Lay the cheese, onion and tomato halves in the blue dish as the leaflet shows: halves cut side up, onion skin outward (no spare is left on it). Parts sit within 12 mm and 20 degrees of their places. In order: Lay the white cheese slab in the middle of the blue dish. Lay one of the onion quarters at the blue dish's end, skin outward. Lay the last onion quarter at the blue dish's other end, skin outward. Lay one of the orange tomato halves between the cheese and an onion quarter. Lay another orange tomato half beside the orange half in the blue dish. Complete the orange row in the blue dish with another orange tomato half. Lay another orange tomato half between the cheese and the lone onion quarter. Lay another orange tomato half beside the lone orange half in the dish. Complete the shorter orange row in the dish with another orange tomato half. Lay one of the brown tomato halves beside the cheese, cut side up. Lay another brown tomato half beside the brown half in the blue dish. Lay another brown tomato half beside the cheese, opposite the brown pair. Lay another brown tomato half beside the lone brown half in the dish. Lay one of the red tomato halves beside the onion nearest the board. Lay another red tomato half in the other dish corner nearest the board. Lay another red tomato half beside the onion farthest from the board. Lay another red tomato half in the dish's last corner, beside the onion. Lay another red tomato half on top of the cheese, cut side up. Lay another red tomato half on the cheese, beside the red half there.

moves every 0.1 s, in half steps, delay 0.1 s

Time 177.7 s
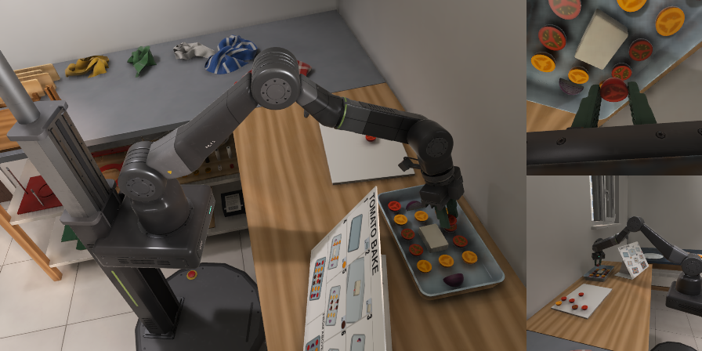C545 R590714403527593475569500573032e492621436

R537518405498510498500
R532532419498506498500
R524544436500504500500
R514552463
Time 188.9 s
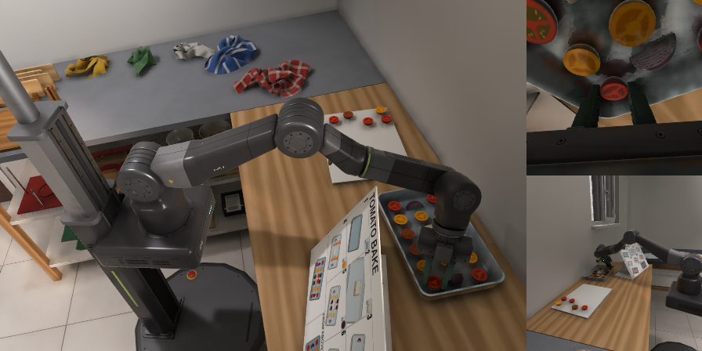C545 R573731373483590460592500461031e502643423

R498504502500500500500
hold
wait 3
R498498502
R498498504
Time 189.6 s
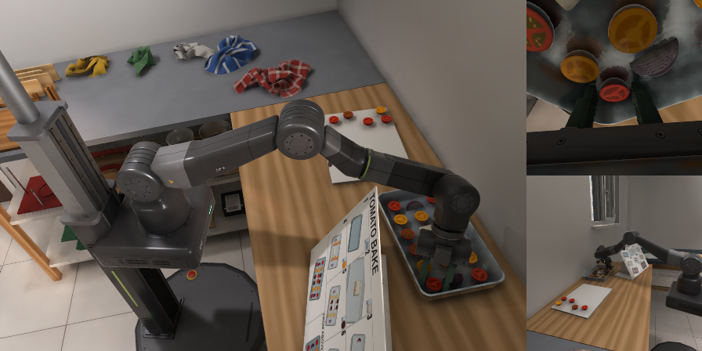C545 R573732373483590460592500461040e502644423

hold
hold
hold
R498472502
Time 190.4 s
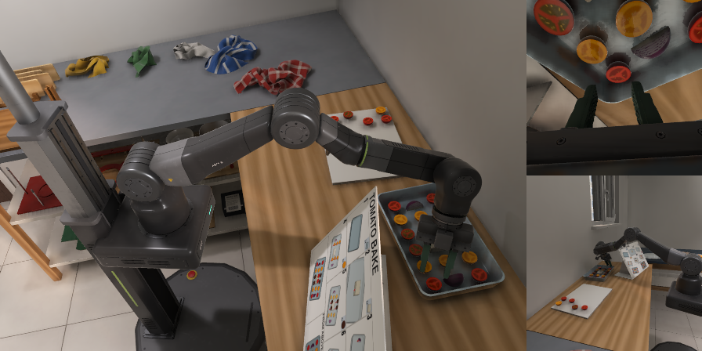C545 R572720378483590460592500461044e500638425

R490468598506502497500
R490482604508502497500
R490490605508502497500
R489496607510502497500
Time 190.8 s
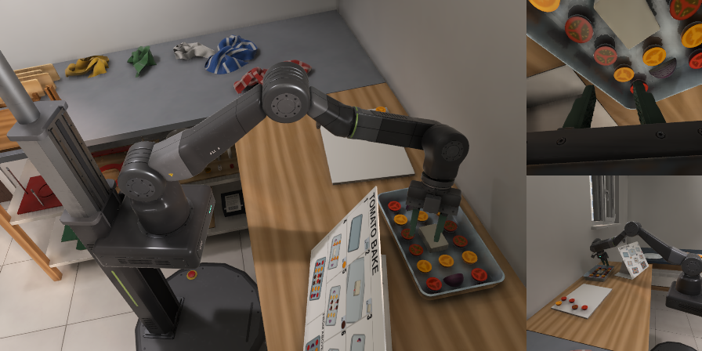C545 R571714399485592465592500460044e496627435

R491494608511502495500
R492494606511502495500
R489494607510502497500
R490496605510502497500
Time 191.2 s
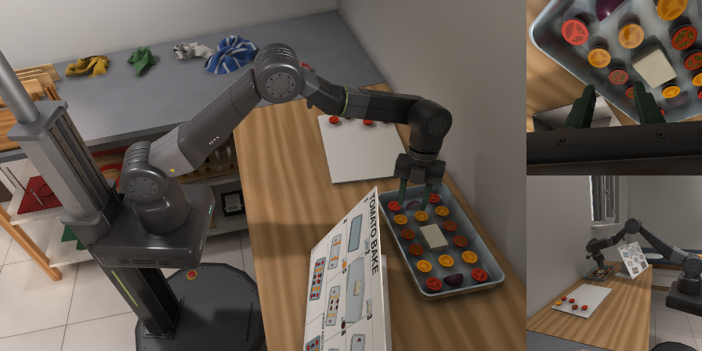C545 R569714420487595471591500459044e492622446

R490498605511502495500
R490498605511502495500
R490498605511502495500
R492498606511502495500
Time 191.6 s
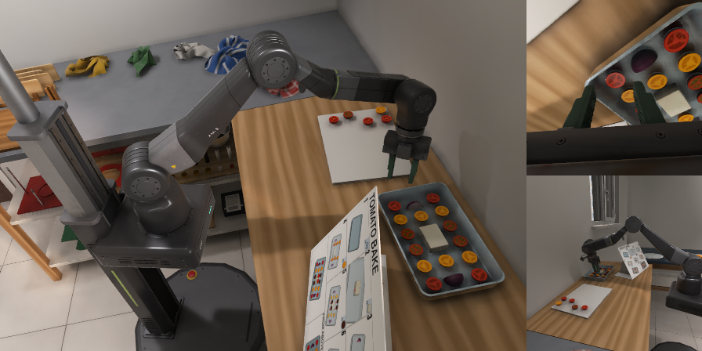C545 R567713447490597479590500457044e489619456

R492498606510504497500
R490500605510502497500
R490502604511502495500
R490500604511502495500
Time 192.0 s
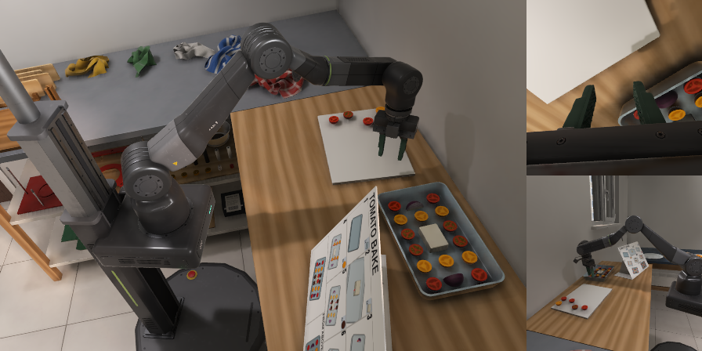C545 R566714470493599486590500456044e486619466

R490502604509502495500
R490504605509502495500
R492504606511502495500
R492504604511502495500
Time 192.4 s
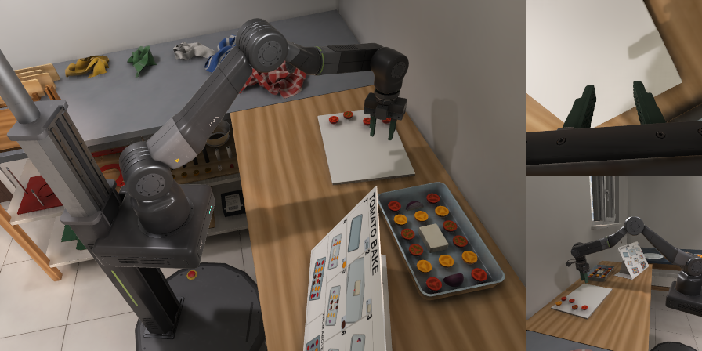C545 R564715494496600492589500454044e483620476

R490504604511502495500
R490506600508502497500
R491512594506500497500
R492518580
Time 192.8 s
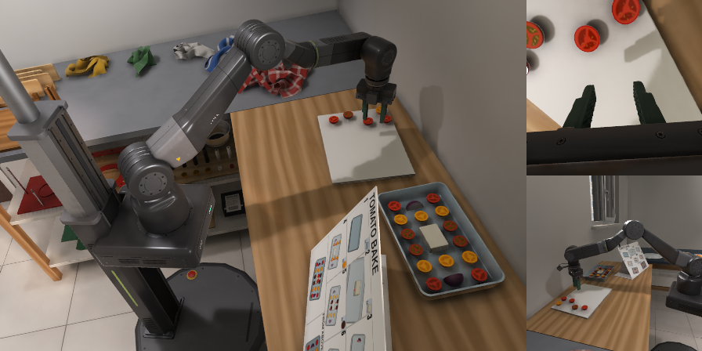C545 R563716516499600498588500453044e481625485

R492526564502500498500
R494532540
R496532520
R497518506502500500500
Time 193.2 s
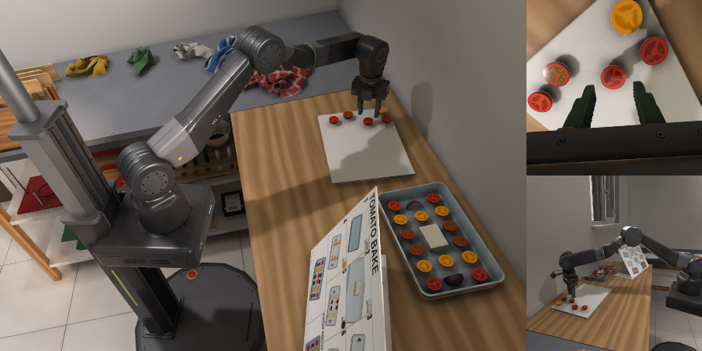C545 R562723529500600499588500453044e481633493

R498504502
hold
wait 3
R498498496
hold
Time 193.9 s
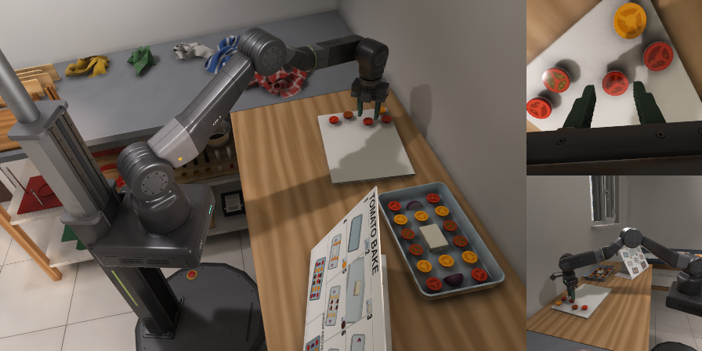C545 R562725530500600500588500453044e482634494

hold
R496496498
hold
R498500498
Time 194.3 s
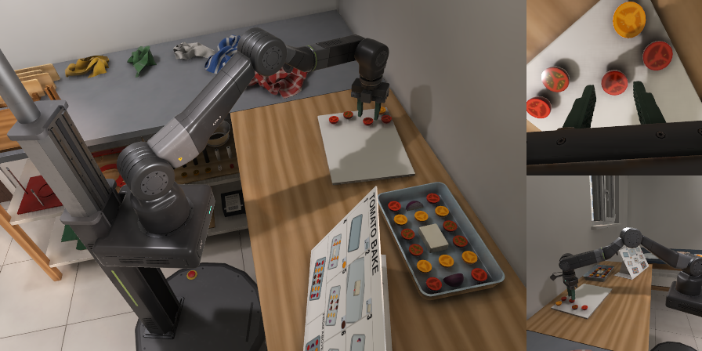C545 R562725529500600500588500453044e482634494

R498512498
R498526498
R498530498
R498524498
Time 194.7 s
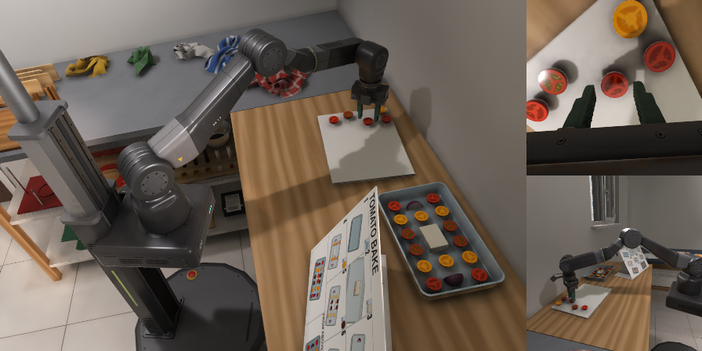C545 R561728529500600500588500453044e482636494

R498510498
hold
R498498500
R498498500500500500485
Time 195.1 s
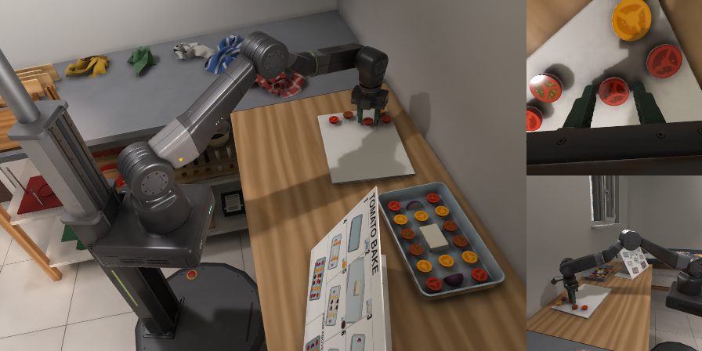C545 R562731529500600500588500453044e483637494

hold
hold
hold
hold
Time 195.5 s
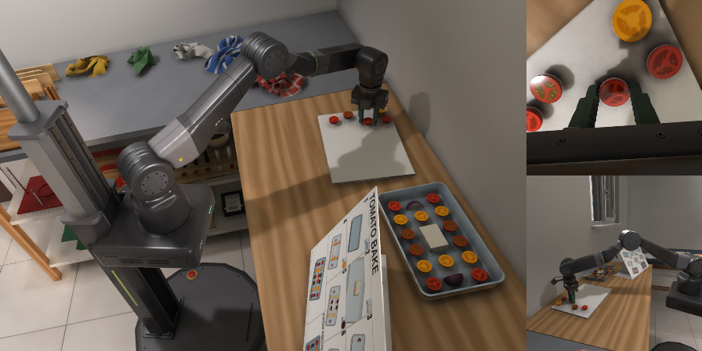C545 R562731529500600500588500453033e483638494

hold
R498486498
R498468498
R498454498
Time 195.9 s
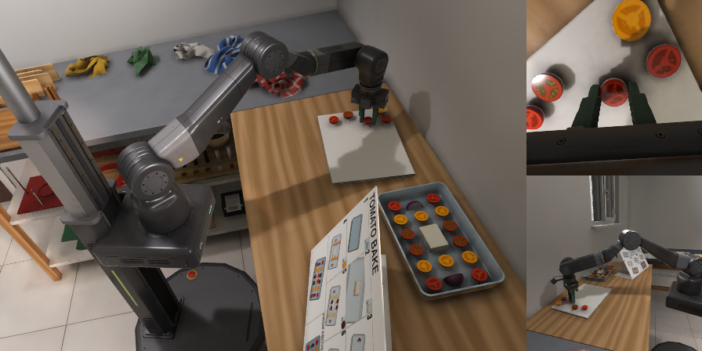C545 R562730529500600500588500453031e483637494

R498452498
R498464498
R498482498
hold
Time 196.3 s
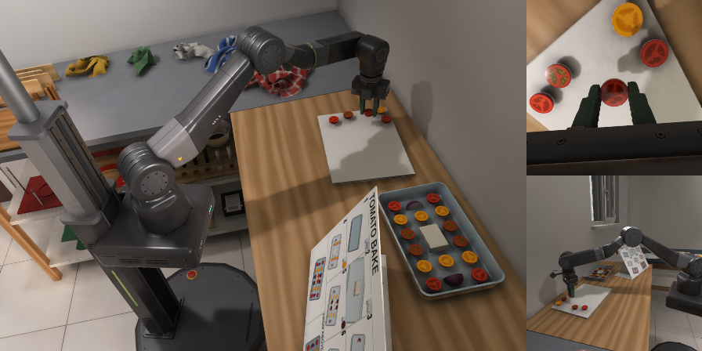C545 R562721529500600500588500453031e481633493

hold
R501488472
R506478440
R513472413
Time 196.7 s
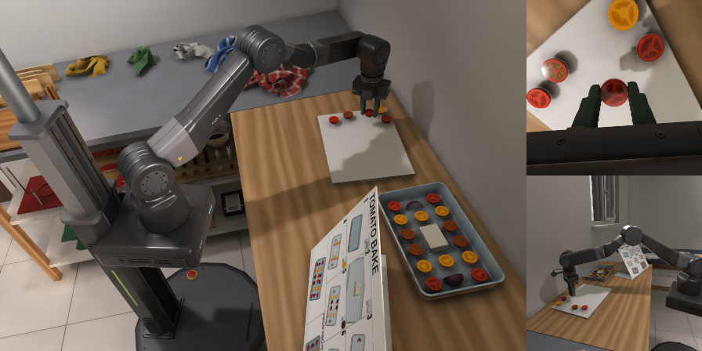C545 R562720525500600500588500453031e481632492

R516476401
R516480393
R515484391
R515486389
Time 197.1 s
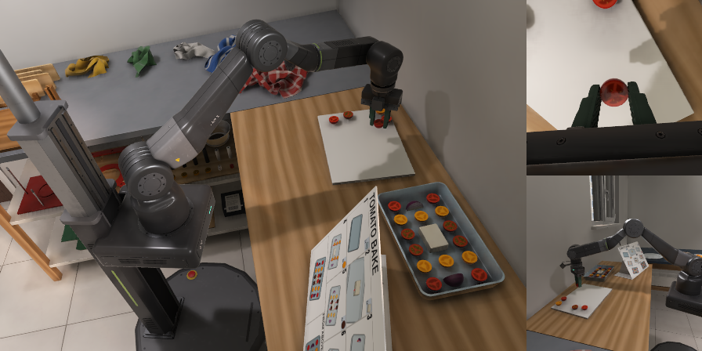C545 R566715503500600500588500453031e483623481

R515490389
R517492389
R517494389
R517492389
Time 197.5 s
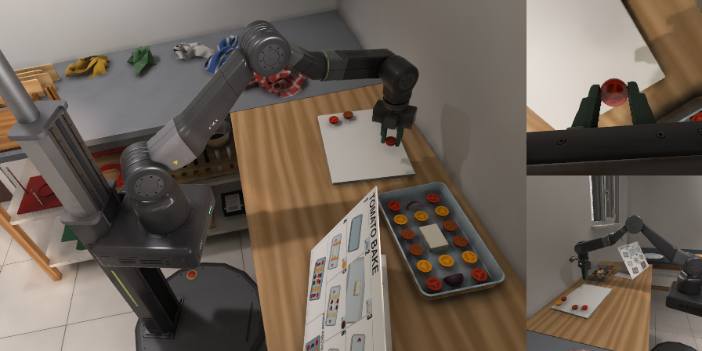C545 R570714479500600500588500453031e485619469

R515494391
R515498391
R515500389
R517500389
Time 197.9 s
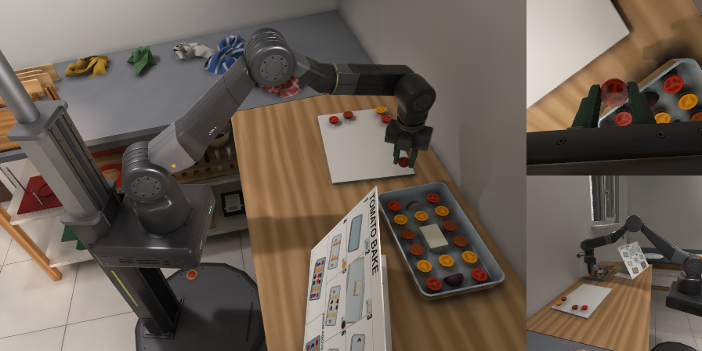C545 R574713455500600500588500453031e488618456

R517500389
R517502389
R515506391
R515508391
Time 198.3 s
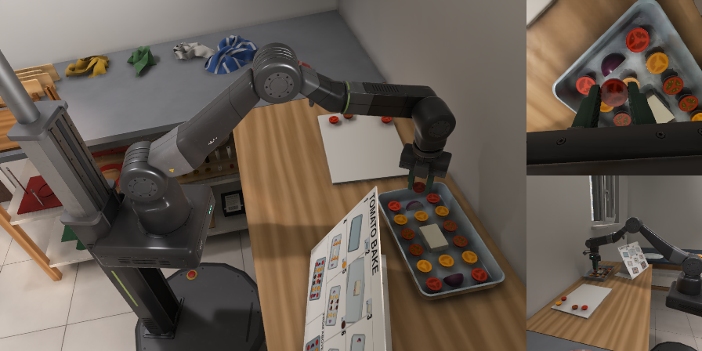C545 R578714431500600500588500453031e492621444

R516508393
R514516401
R512522415
R508534440
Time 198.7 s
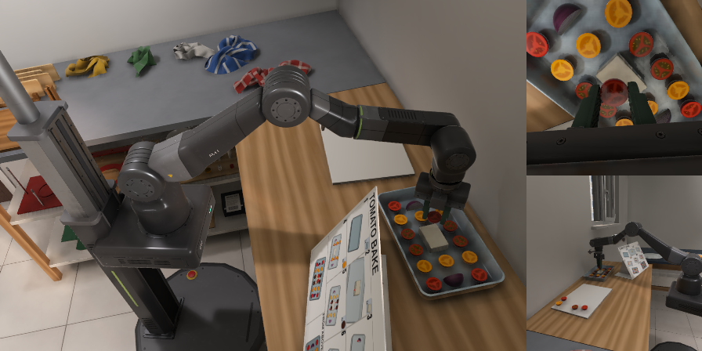C545 R581717408500600500588501453031e496628432

R503542466
R501540486
R498530496500500498509
R498516502
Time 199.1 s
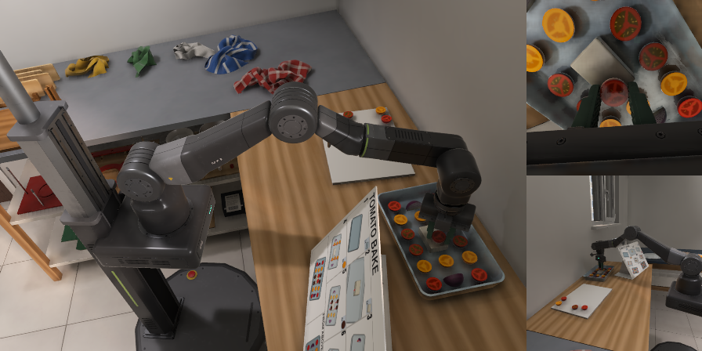C545 R583726402500600500588500453031e499635427

hold
hold
hold
hold
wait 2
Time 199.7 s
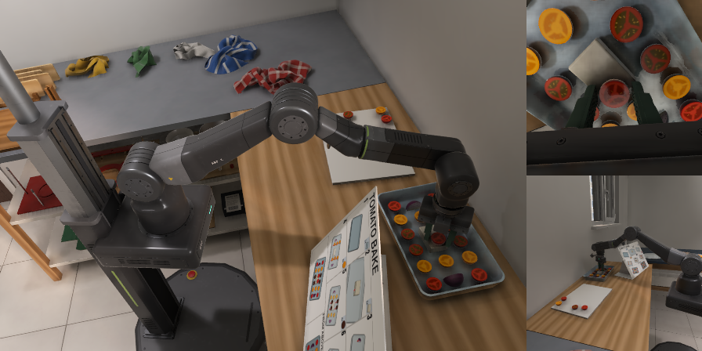C545 R583727402500600500588500453040e499636427

R498498502
hold
R498498502
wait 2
R498470504500500500504
R493442513
R481442546
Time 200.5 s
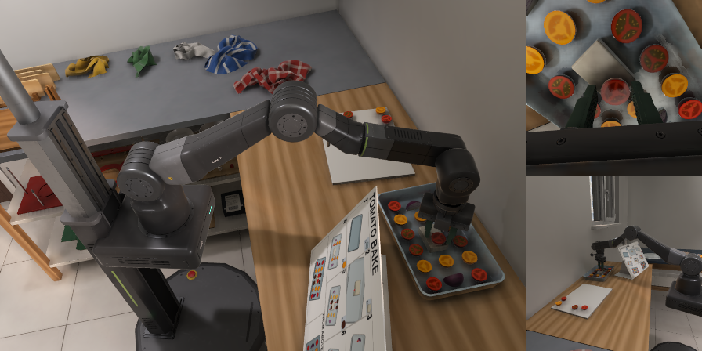C545 R583723403500600501588500453040e499634427

R468460579
R462476599
R460484603
R460490603
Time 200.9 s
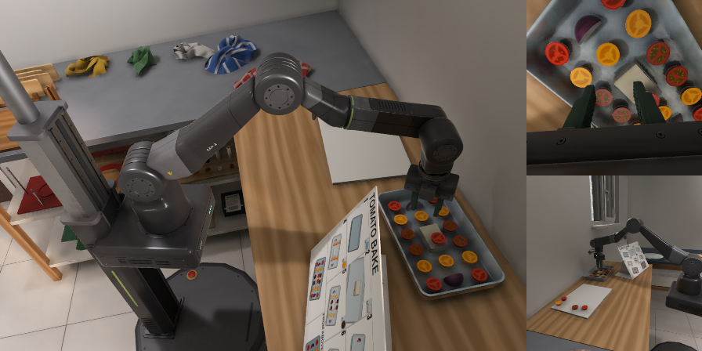C545 R576716420501600500588500453044e493622435

R460492603
R460492605
R460492605
R460494603
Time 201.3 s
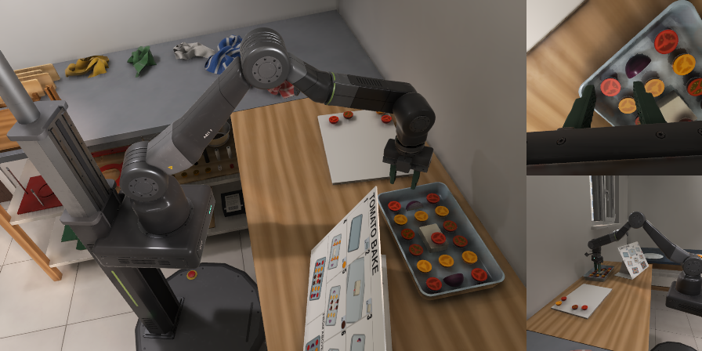C545 R568714443501600500588500453044e486613447

R460496603
R460496603
R460498603
R460500603
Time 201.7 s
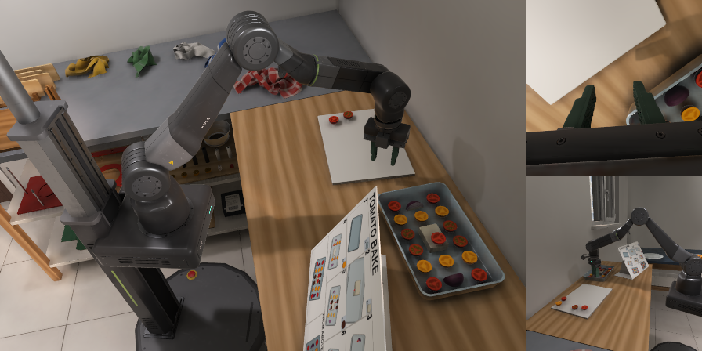C545 R559714466500600500588500453044e480608459

R460498603
R460500603
R460502601
R460502601
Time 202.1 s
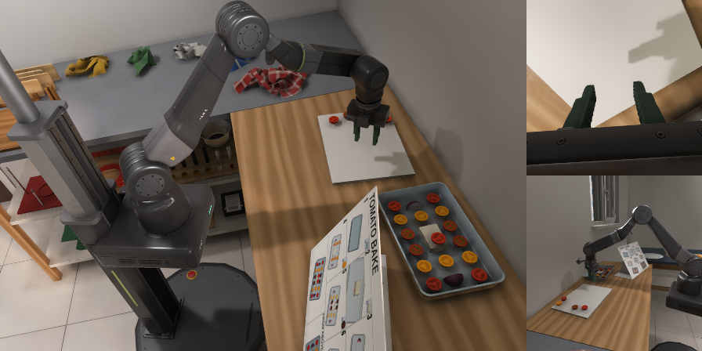C545 R551714489500600500588500453044e474606470

R460502601
R460504603
R460506601
R460506599500500500500
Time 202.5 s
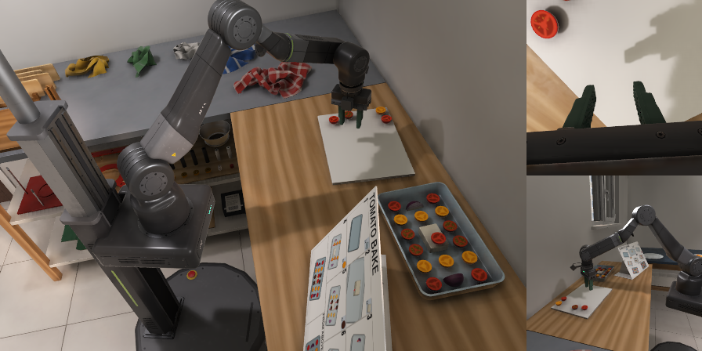C545 R542715512500600500588500453044e469607481

R463510593
R468520581
R473526566
R482532542
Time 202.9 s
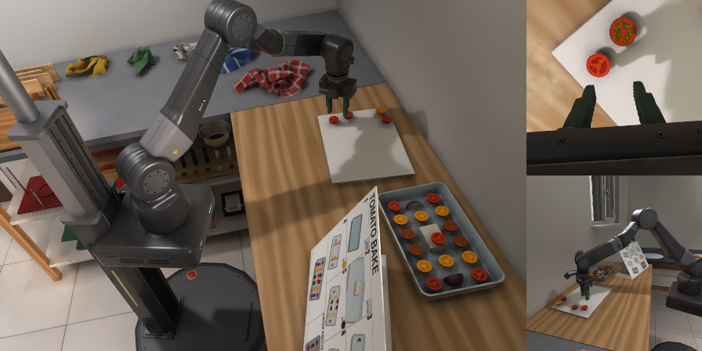C545 R535719531500600499588499453044e465611492

R490534521
R495520508
R496504502
hold
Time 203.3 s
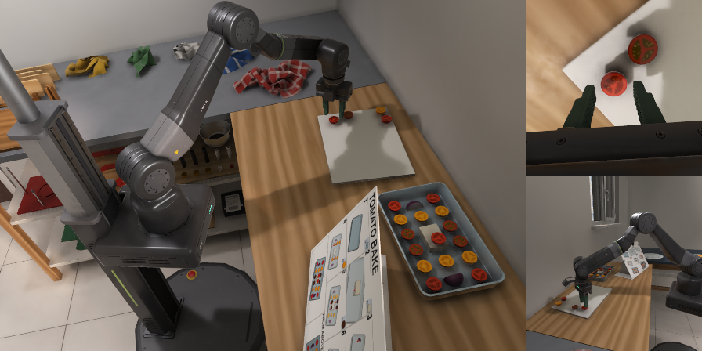C545 R534725536500600500588500453044e466616497

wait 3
R498498496
hold
hold
R498498498
